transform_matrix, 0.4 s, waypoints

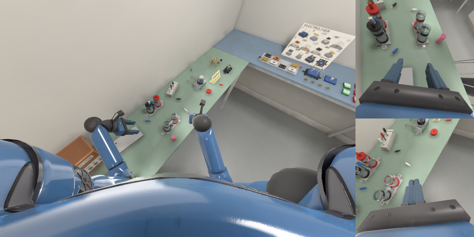R 492 -100 196, 65 0 -76, 0 -100 0, 2. L 425 271 158, 32 -56 -77, -87 -50 0, 60. Base. Camera 97 2 832, 51 1 -86, 2 -100 0
right matrix: 0.762 0.001 0.647 0.492 0.000 -1.000 0.002 -0.100 0.647 -0.002 -0.762 0.196; gripper: 0.002
left matrix: 0.379 -0.867 0.323 0.425 -0.665 -0.498 -0.556 0.271 0.644 -0.004 -0.765 0.158; gripper: 0.060
base: 0.000 0.000 0.000

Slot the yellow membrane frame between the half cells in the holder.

right matrix: 0.762 0.001 0.647 0.491 0.000 -1.000 0.002 -0.100 0.647 -0.002 -0.762 0.196; gripper: 0.000
left matrix: 0.379 -0.867 0.323 0.425 -0.665 -0.498 -0.556 0.270 0.643 -0.004 -0.766 0.158
base: 0.013 -0.035 0.106
